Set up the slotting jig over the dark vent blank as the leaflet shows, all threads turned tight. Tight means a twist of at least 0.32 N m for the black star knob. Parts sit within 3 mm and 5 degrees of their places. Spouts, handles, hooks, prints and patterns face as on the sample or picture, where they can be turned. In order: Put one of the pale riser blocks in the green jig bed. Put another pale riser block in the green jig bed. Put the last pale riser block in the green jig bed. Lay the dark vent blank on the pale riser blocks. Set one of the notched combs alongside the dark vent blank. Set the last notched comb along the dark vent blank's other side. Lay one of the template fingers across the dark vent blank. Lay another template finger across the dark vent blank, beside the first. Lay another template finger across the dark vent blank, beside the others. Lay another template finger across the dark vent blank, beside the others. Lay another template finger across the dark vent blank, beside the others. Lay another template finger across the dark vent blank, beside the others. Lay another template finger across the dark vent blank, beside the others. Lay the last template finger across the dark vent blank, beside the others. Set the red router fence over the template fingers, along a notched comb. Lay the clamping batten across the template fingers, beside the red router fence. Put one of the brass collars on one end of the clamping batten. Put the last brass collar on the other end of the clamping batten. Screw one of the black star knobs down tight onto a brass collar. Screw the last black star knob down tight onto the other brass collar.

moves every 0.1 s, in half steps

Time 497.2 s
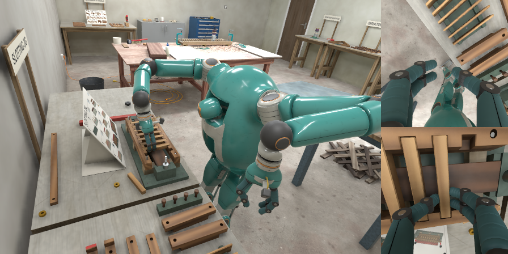C530 R468655466516598493539487409013t500484645i512515646m488515646e455587543 L557625363500600500404500527025t500522646i512479647m488479646e630554379

hold
hold
R500502500t500511496i500491497m500491497
Rt500504499i500497499m500497499
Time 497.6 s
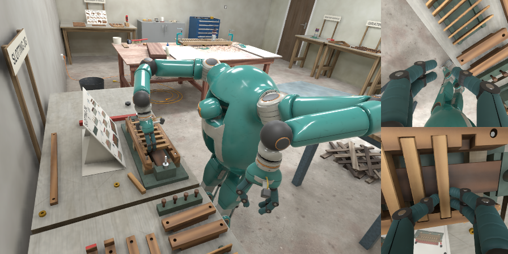C530 R468655466515599493539488409014t500484645i512515646m488515646e455586543 L557625363500600500404500527025t500522646i512479647m488479646e630554379

R500502498t500499500i500501500m500501500
R500500498t500498500i500502500m500502500
R500494498t500497500i500503500m500503500
R500488498t500497500i500503500m500503500
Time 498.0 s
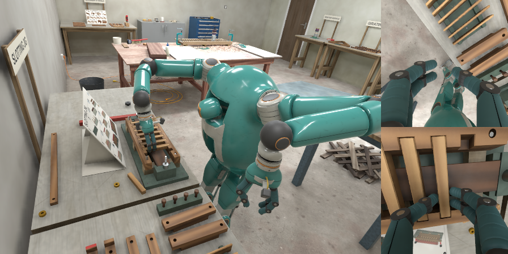C530 R468654465515599493539488409018t500481645i512517647m488517646e455586543 L557625363500600500404500527025t500522646i512479647m488479646e630554379

R496476496500504500500
R492464492500510500500
R484460484502520502500i500502500m500501500
R478464478504528502500t500499500m500501500
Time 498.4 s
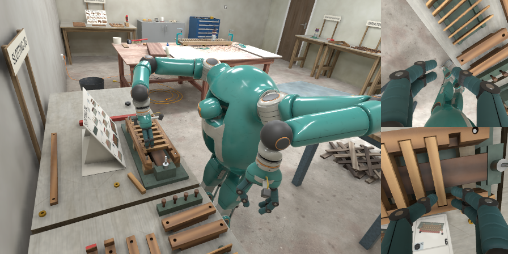C530 R465647463514599492529489405023t500479645i512519647m488519646e455583542 L557625363500600500404500527025t500522646i512479647m488479646e630554379

R476472472506532502500i500502500m500502500
R474478466508534502500e504478462
R474486466508534504500
R476492466508534504500
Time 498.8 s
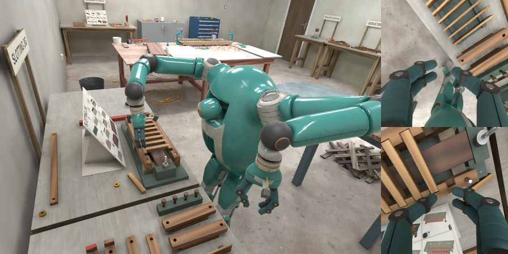C530 R460643456510599495504494400025t500478645i512521647m488521646e456579535 L557625362500600500404500527025t500522646i512479647m488479646e630554379

R478496464508534502500
R478502464510534500500
R482506466510534500500
R484512464508534502500
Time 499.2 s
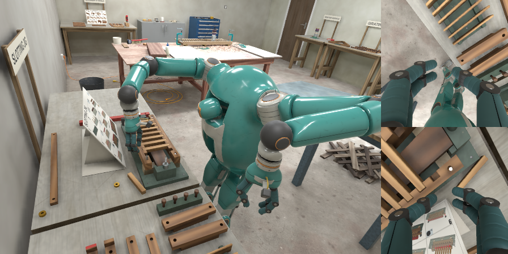C530 R456643449510600499481501402025t500478645i512521647m488521646e458579524 L557625363500600500404500527025t500522646i512479647m488479646e630554379

R488516466508534502500
R490520468508534500500
R492522468506534498500
R494526470506534498500
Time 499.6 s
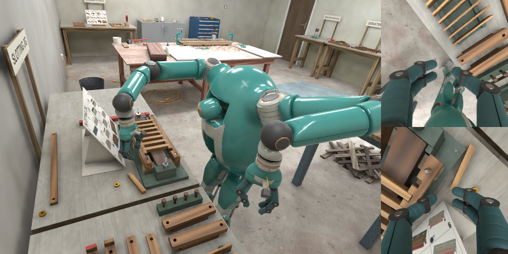C530 R454647441511599502454507412025t500478645i512521647m488521646e462582514 L557625363500600500404500527025t500522646i512479647m488479646e630554379

R498530472506534498500
R500534474506534498500e520516462
R500538474504534498500
R502538476504532500500
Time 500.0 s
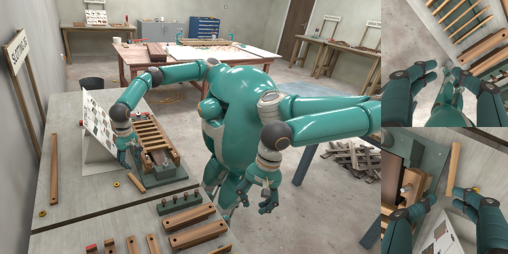C530 R453654436513599503435511424025t500478645i512521647m488521646e466586505 L557625363500600500404500527025t500522646i512479647m488479646e630554379

R504540482504528500500
R502536488502520500500
R500524494500512500500
R500514496
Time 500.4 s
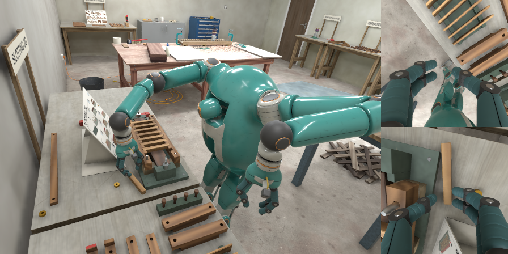C530 R454661433514599503424513436025t500478645i512521647m488521646e469591501 L557625363500600500404500527025t500522646i512479647m488479646e630554379

R502506498500502500500
hold
R500500500
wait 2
R500508500
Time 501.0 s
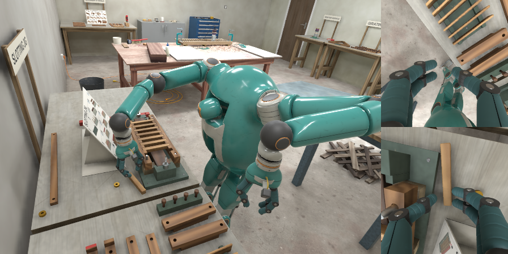C530 R454662433514599503424513437025t500478645i512521647m488521646e469592501 L557625363500600500404500527025t500522646i512479647m488479646e630554379

R500516500498500498500
R500526500
R498532498
R500534498
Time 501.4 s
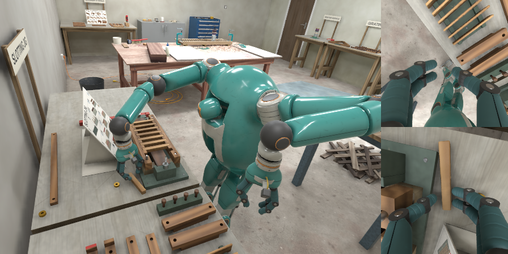C530 R454667433515599502424513437025t500478645i512521647m488521646e470595500 L557625363500600500404500527025t500522646i512479647m488479646e630554379

R500530500t500504500i500496500m500496500
R500520500i500495500
R500512500t500504500i500495500m500496500
R500506500t500504500i500495500m500496500
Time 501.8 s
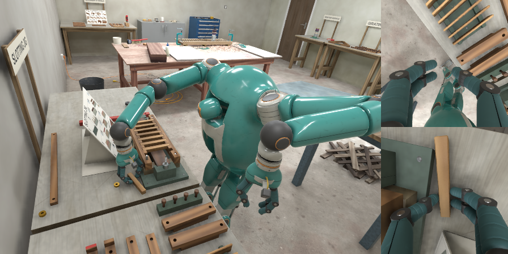C530 R454672433515599502424513437019t500482645i512518647m488518646e472598499 L557625363500600500404500527025t500522646i512479647m488479646e630554379

Rt500504500i500495500m500496500
Rt500499500i500499500m500495500
Rt500503498i500497498m500498499
Rt500510496i500492497m500494498
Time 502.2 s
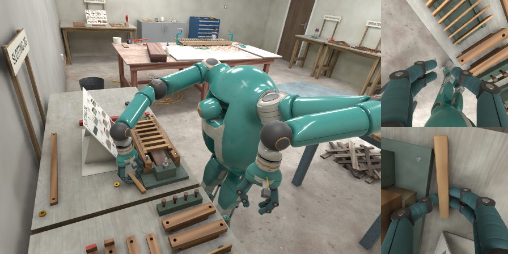C530 R454672433515599502424513437016t500482645i512515647m488515647e472598499 L557625363500600500404500527025t500522646i512479647m488479646e630554379

Rt500517493i500488495m500491496
R500498500m500490496
R500494500t500515494i500487496m500489496
R500484500500498500500i500487495
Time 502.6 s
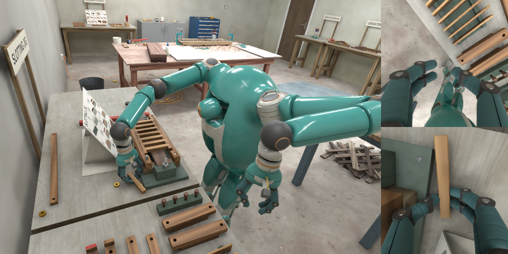C530 R454671433515599502424513437014t500484645i512515647m488515646e471598500 L557625363500600500404500527025t500522646i512479647m488479646e630554379

R500462500
R500440502e488460508
R498422504500494500500e484448512
R500412510500486500500e484446516
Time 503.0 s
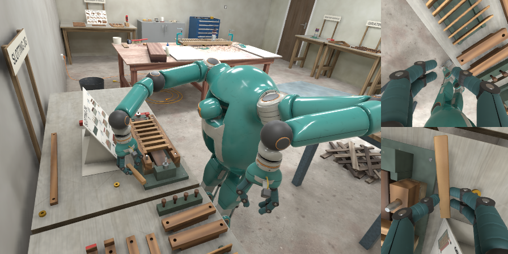C530 R454657434514599503426513434014t500484645i512515647m488515646e469590502 L557625363500600500404500527025t500522646i512479647m488479646e630554379

R502418516500476498500e484452520
R502426520500468500500e488456522
R506444526500464500500e488466522
R508452528500464500500e488470524
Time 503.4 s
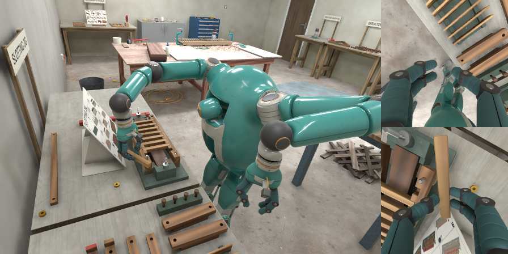C530 R455643439513599506444512418014t500484645i512515647m488515646e466581507 L557625363500600500404500527025t500522646i512479647m488479646e630554379

R510462528500462498500e488476524
R514472528502462498500
R516476526502462500500
R518482526500464500500
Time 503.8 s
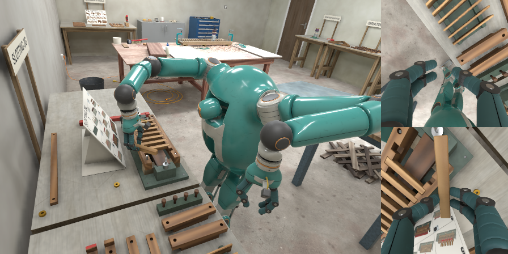C530 R458637445511599510470513406014t500484645i512515647m488515646e463576512 L557625363500600500404500527025t500522646i512479647m488479646e630554379

R520492526500464500500
R522498526500462500500
R524504524500462498500
R526510522500464498500
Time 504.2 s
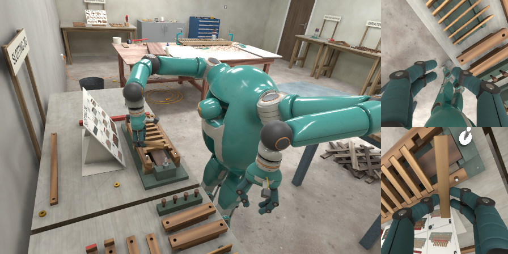C530 R463637450508599512497513401014t500484645i512515647m488515646e461575517 L557625363500600500404500527025t500522646i512479647m488479646e630554379

R528516520500464500500
R528522518500462500500e496502510
R528528516502462500500
R526530514500464500500
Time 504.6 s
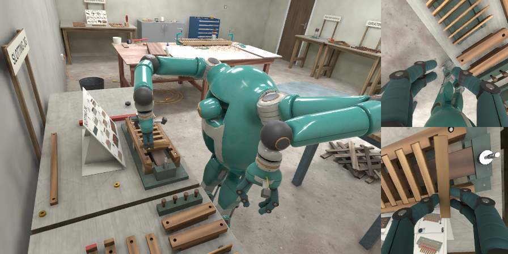C530 R469642454503599514525513404014t500484645i512515647m488515646e460576519 L557625363500600500404500527025t500522646i512479647m488479646e630554379

R524532512500468498500
R520530508500474500500
R514522504500482500500
R508514502500490500500
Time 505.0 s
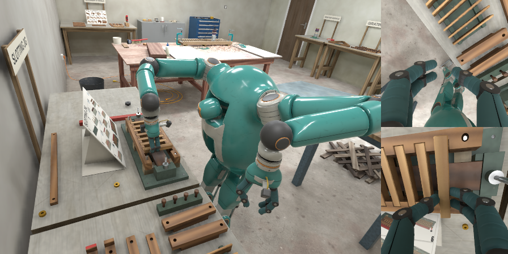C530 R472647456501599515541513410014t500484645i512515647m488515646e460579520 L557625363500600500404500527025t500522646i512479647m488479646e630554379

hold
R500502500500498500500
hold
Rm500488495
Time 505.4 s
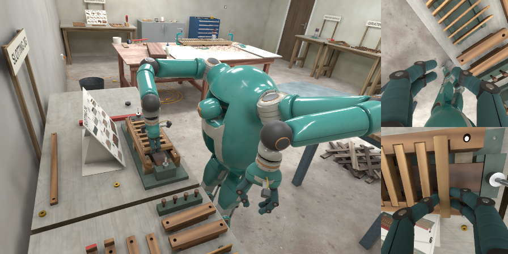C530 R472648456501599515542513410014t500484645i512515647m488515646e460580520 L557625363500600500404500527025t500522646i512479647m488479646e630554379

hold
R500502502500502498500
R500504502498502498500
R500506502496502498500
